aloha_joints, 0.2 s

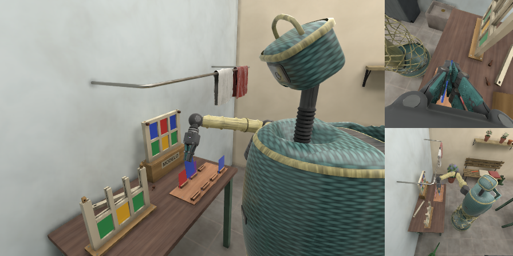R joints 110 118 79 130 116 80 -44, 391 -503 248, 23 55 -80, 85 -51 -10, 3. Torso joints 644. Base. Camera 356 521 801, 0 -94 -34, -100 1 -3
[1.927, 2.068, 1.378, 2.277, 2.033, 1.391, -0.767, 0.03, 0.644, 0.000, 0.000, 0.000]

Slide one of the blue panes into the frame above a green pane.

[1.929, 1.966, 1.406, 2.271, 2.057, 1.352, -0.680, 0.00, 0.644, 0.000, 0.000, 0.000]
